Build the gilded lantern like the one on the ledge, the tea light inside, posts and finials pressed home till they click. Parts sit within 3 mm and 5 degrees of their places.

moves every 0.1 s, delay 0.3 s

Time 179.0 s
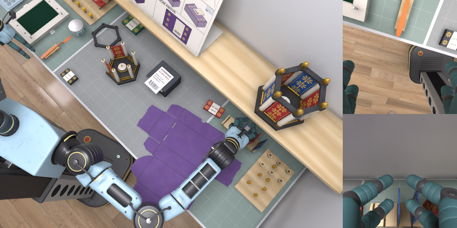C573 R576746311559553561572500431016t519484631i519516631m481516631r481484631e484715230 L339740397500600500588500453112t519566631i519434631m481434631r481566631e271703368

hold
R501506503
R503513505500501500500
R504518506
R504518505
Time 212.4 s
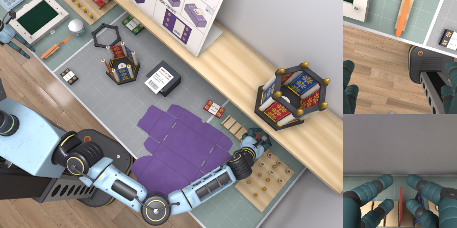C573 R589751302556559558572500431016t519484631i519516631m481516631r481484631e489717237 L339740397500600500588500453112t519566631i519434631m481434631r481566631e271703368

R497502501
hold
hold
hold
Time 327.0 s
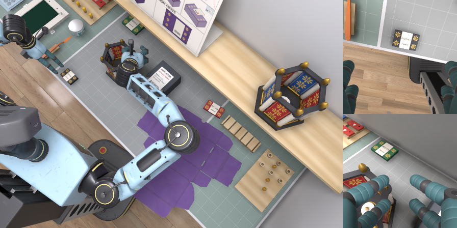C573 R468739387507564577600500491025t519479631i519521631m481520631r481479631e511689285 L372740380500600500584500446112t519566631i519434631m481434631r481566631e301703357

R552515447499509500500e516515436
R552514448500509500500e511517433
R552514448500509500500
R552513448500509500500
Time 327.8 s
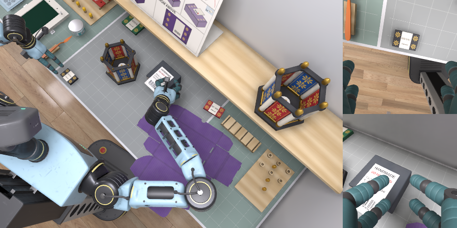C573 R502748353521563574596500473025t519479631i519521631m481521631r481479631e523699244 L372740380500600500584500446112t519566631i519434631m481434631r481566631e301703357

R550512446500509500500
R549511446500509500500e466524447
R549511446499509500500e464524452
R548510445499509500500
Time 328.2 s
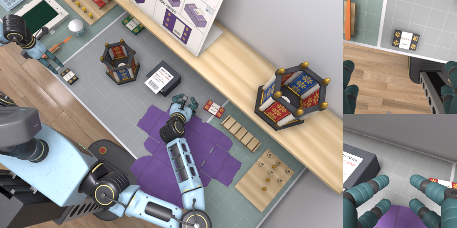C573 R521752334528564572593500463025t519479631i519521631m481521631r481479631e515710217 L372740380500600500584500446112t519566631i519434631m481434631r481566631e301703356

R547510445499508500500
R548510445500509499500
R548510445500509499500e471506476
R548510445500509499500e475506482
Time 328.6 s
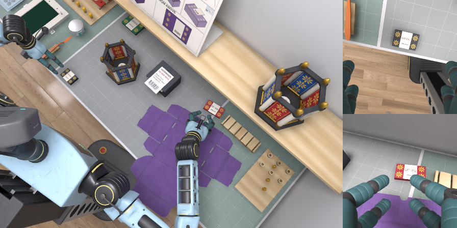C573 R538756317535564568589500454025t519479631i519521631m481521631r481479631e503717203 L372740380500600500584500446112t519566631i519434631m481434631r481566631e301703357

R548509445500509500500e479503485
R547508445500509500500e483502489
R548508445500509500500e487501492
R547508445499509499500e491502495
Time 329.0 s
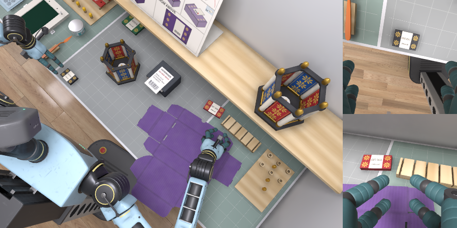C573 R554760299541564565584500446025t519479631i519521631m481521631r481479631e494719195 L372740380500600500584500446112t519566631i519434631m481434631r481566631e301703356

R548509445499509499500e494504497
R548509445500509499500e499503500
R548510445500509500500e502505502
R548510446500509500500e506506505 Le500502501
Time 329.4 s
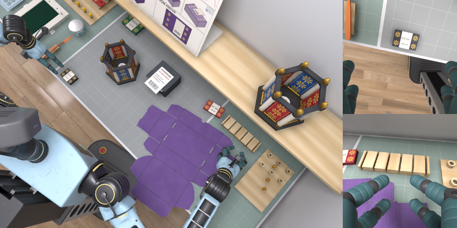C573 R570763281547564561579500438025t519479631i519521631m481521631r481479631e490719193 L372740380500600500584500446112t519566631i519434631m481434631r481566631e301703357

R547511448500509500500e510507508
R544512452500509499500e511506509
R536511461e513506510
R527509471499504499500e511505509
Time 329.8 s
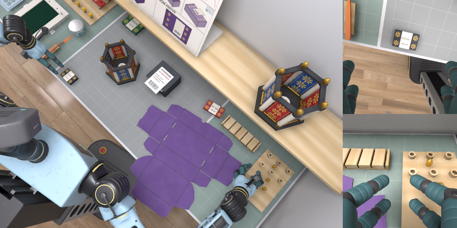C573 R584766265552564557573501432025t519479631i519521631m481521631r481479631e491721194 L372740380500600500584500446112t519566631i519434631m481434631r481566631e301703356

R516505483
hold
hold
hold
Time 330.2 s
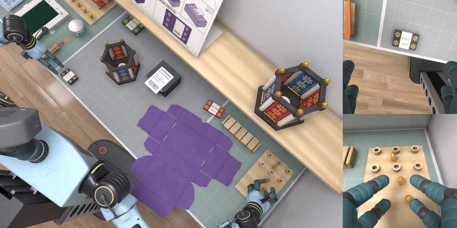C573 R597769251556564553568501427025t519479631i519521631m481521631r481479631e494723197 L372740380500600500584500446112t519566631i519434631m481434631r481566631e301703357

hold
hold
hold
R499499501
hold
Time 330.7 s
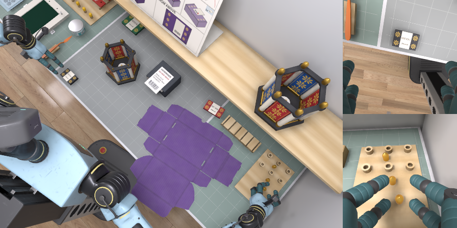C573 R599770249557564552568500426025t519479631i519521631m481521631r481479631e496723198 L372740380500600500584500446112t519566631i519434631m481434631r481566631e301703357

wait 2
R502508503
R506516506
R507520507
R506519506
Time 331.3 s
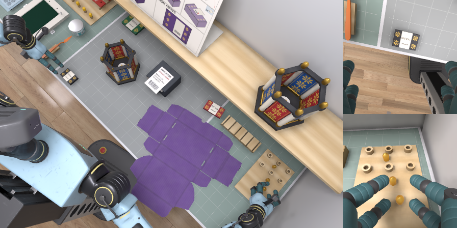C573 R599770250557564552568500426025t519479631i519521631m481521631r481479631e496723198 L372740380500600500584500446112t519566631i519434631m481434631r481566631e301703357

R504515504
R502510502
R500506501
hold
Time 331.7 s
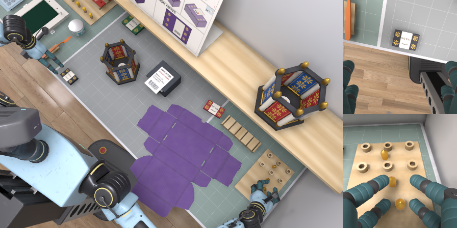C573 R601777252557564552568500426025t519479631i519521631m481521631r481479631e499724200 L372740380500600500584500446112t519566631i519434631m481434631r481566631e301703357

hold
hold
hold
Rt500504500i500495500m500495500r500506500
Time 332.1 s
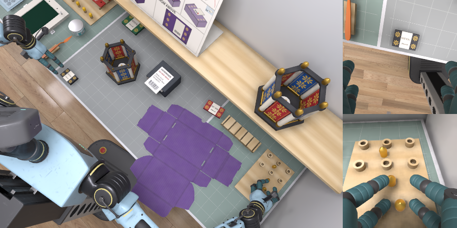C573 R602779253557564552568500426025t519479631i519521631m481521631r481479631e500724202 L372740380500600500584500446112t519566631i519434631m481434631r481566631e301703357

R499500499
Rt500504500i500495500
Rt500504500i500495500m500495500r500506500
Rt500504500i500495500m500495500r500506500
R499499500t500504500i500495500r500506500
Rt500504500i500495500m500501500r500500499
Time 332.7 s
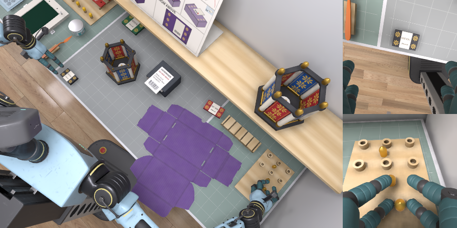C573 R602779252557564552568500426017t519483631i519516631m481516631r481485631e500724202 L372740380500600500584500446112t519566631i519434631m481434631r481566631e301703357

Rt500504500i500495500m500500499r500500499
Rt500504500i500495500
Rt500504501i500495500
Rt500504500i500496500
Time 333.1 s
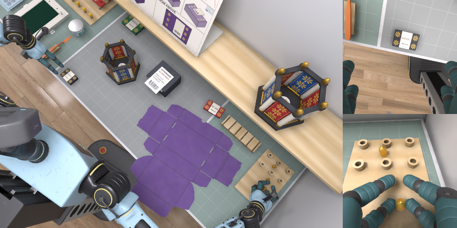C573 R602779253557564552568500426006t519488631i519510631m481516632r481486632e500724202 L372740380500600500584500446112t519566631i519434631m481434631r481566631e301703357

Rt500505500
Rt500502499i500496498m500496499r500505499
Rt500502498i500495497m500495498r500506498
R499495499
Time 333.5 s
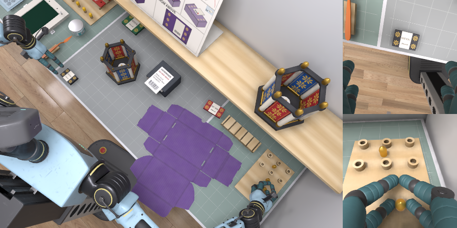C573 R602779253557564552568500426000t519492631i519506632m481516631r481486631e500724202 L372740380500600500584500446112t519566631i519434631m481434631r481566631e301703357

R499491499t500504499i500494498m500494499r500507498
R499483500t500504499i500494498m500494499
R499477500
R499480500r500506498
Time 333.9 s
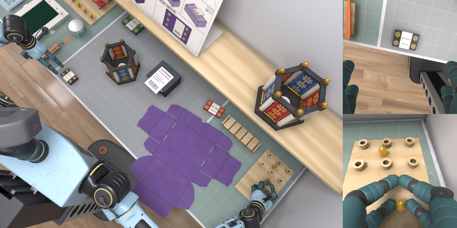C573 R602779253557564552568500426000t519492631i519505631m481515631r481487631e500724202 L372740380500600500584500446112t519566631i519434631m481434631r481566631e301703357

hold
hold
hold
Rt500503499i500495498
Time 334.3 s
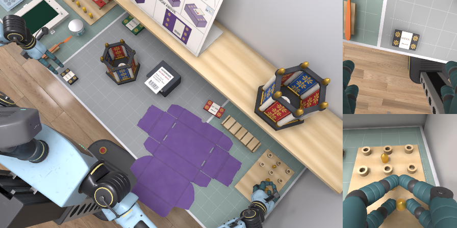C573 R602773253557564552568500426000t519493631i519505631m481515631r481488631e499722200 L372740380500600500584500446112t519566631i519434631m481434631r481566631e301703357

hold
R494497504
R486493512e493499494
R475489524500498500500t500502499e490497491
R464485535500497500500e488494489
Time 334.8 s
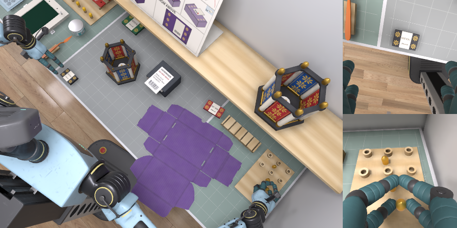C573 R602772253557564552568500426000t519493631i519505631m481515631r481488631e499722200 L372740380500600500584500446112t519566631i519434631m481434631r481566631e301703357

R456484543500495500500e487491488
R452484549500495500500e489491490
R450486551501494500500i500496498e491493492
R449487552501494500500e496494496
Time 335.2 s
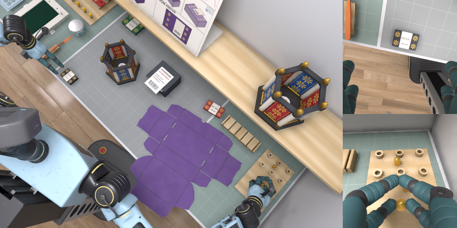C573 R594769261556564553569500427000t519492631i519505631m481515631r481488631e495720197 L372740380500600500584500446112t519566631i519434631m481434631r481566631e301703357

R449489553501494501500e499496498
R449490553500494501500e503501502
R449490553500494500500
R449490553500494500500
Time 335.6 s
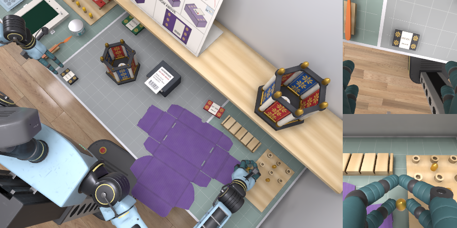C573 R578765277553564556573499432000t519492631i519505631m481515631r481488631e493718195 L372740380500600500584500446112t519566631i519434631m481434631r481566631e301703357

R449490553500494500500
R450490553501494500500e521498517
R450490553501494500500e525497522
R450490553501494501500e529494527
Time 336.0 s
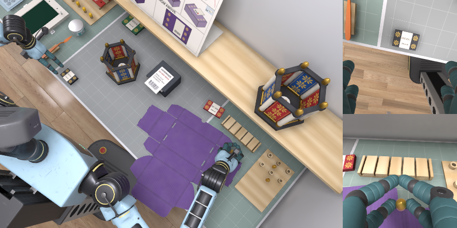C573 R563762293550564558576499436000t519492631i519505631m481515631r481488631e495718196 L372740380500600500584500446112t519566631i519434631m481434631r481566631e301703357

R450489553501494501500
R450489552500494500500
R450489551500494500500t500502499
R449489551500494500500
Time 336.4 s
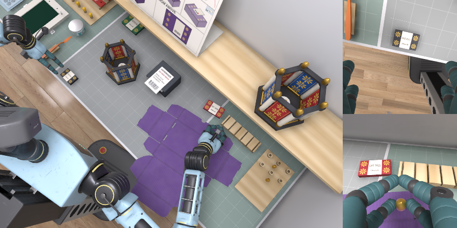C573 R545758313545564562581500441000t519492631i519505631m481515631r481488631e506716206 L372740380500600500584500446112t519566631i519434631m481434631r481566631e301703357

R448488549501495500500
R446487548501495500500
R444486545501495500500i500497498
R442485542500494501500t500502499
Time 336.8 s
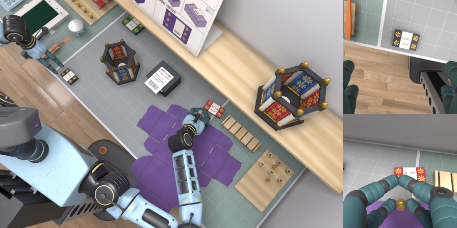C573 R531755328542564564584499446000t519492631i519505631m481515631r481488631e515710217 L372740380500600500584500446112t519566631i519434631m481434631r481566631e301703357

R439485538500494501500
R438484535500494500500e502476567
R436483532501494500500e496476566
R436482530501494500500e490477565
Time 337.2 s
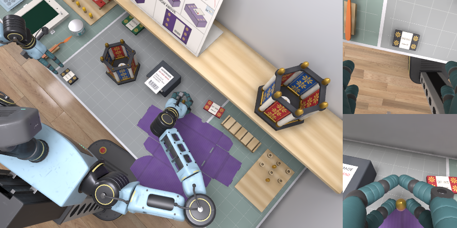C573 R513751343539564566587499450000t519492631i519505631m481515631r481488631e522702238 L372740380500600500584500446112t519566631i519434631m481434631r481566631e301703357

R435482529500495500500e484479566
R435482528500495500500e479481564
R434483528500494500500e473482562
R434483527500494501500
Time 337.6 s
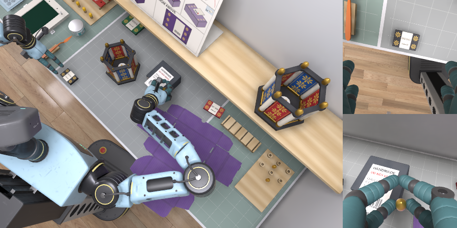C573 R492746355534564569590500456000t519492631i519506631m481515631r481488631e522695260 L372741380500600500584500446112t519566631i519434631m481434631r481566631e301704357

R434484527500494501500
R434486526501494501500
R435491526501494500500
R437497525501494500500
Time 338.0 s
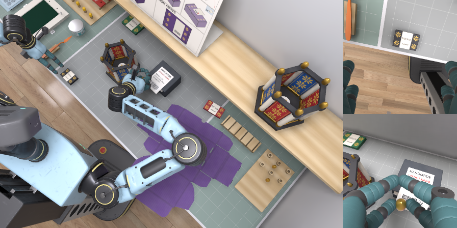C573 R471740365530564570592499461000t519492631i519506631m481515631r481488631e514688281 L372741380500600500584500446112t519566631i519434631m481434631r481566631e301703357

R447504521501494500500
R463512514
R480513507
R492510502
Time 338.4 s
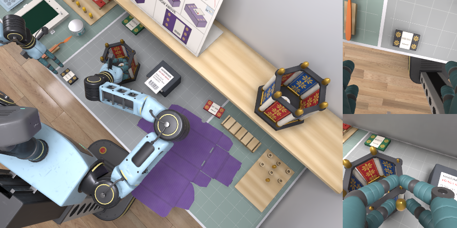C573 R449737374526564572594499466000t519492631i519506631m481515631r481488631e501686298 L371741380500600500584500446112t519566631i519434631m481434631r481566631e301703357

hold
hold
hold
hold
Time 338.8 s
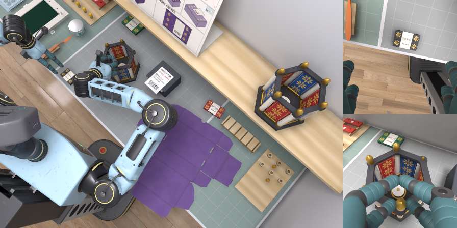C573 R440741378524564573595500470000t519492631i519506631m481515631r481488631e494688305 L371741380500600500584500446112t519566631i519434631m481434631r481566631e301703357

hold
hold
R502499498
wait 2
R501499498
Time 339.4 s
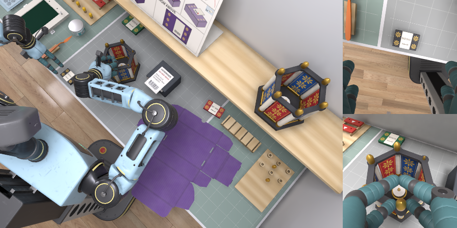C573 R440741378523564573595500470000t519492631i519506631m481515631r481488631e494689305 L372741380500600500584500446112t519566631i519434631m481434631r481566631e301703357

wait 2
R500502498
R500505499
R500507499
R500507499
